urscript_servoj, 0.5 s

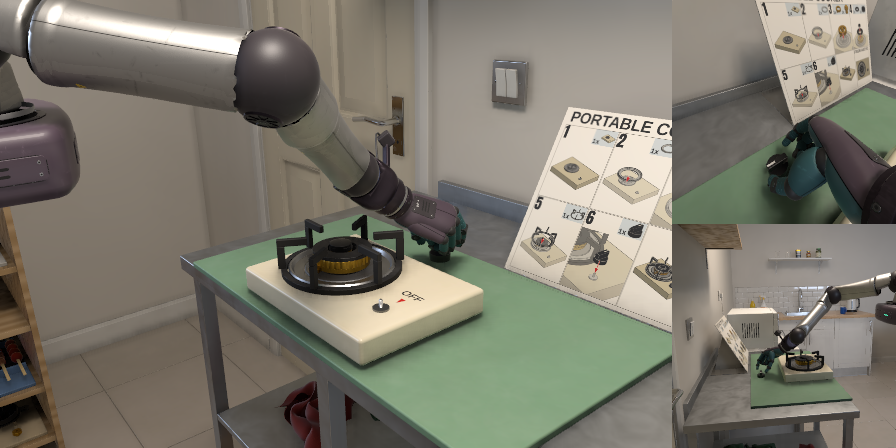R joints 36 101 60 77 22 -42 -34, 726 26 912, 42 42 -81, 71 -70 0, 32, tips 15 14 124, 15 79 125, 6 44 74, -10 40 66, -21 39 59. Torso joints 906. Base. Camera 81 -839 1337, 43 84 -34, 88 -47 -5
servoj([0.6242, 1.7630, 1.0455, 1.3376, 0.3776, -0.7408, -0.5965])
rq_move(170)
set_thumb([0.015, 0.014, 0.124])
set_index([0.015, 0.079, 0.125])
set_middle([0.006, 0.044, 0.074])
set_ring([-0.010, 0.040, 0.066])
set_little([-0.021, 0.039, 0.059])
set_torso([0.906])
set_base([0.000, 0.000, 0.0000])

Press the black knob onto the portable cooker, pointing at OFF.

servoj([0.5967, 1.8189, 1.0482, 1.2679, 0.3379, -0.7201, -0.5873])
rq_move(192)
set_thumb([0.015, 0.020, 0.124])
set_index([0.015, 0.074, 0.125])
set_ring([-0.010, 0.041, 0.067])
